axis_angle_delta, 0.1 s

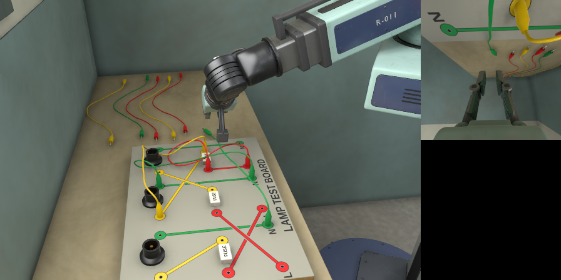R 499 189 66, 40 -58 -71, 83 56 0, 21. Base. Camera 119 967 528, 38 -76 -53, -90 -44 -2

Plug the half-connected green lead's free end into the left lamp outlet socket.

position: 2.4 -2.6 -3.0; rotation: -0.09 -0.08 0.99 17.6
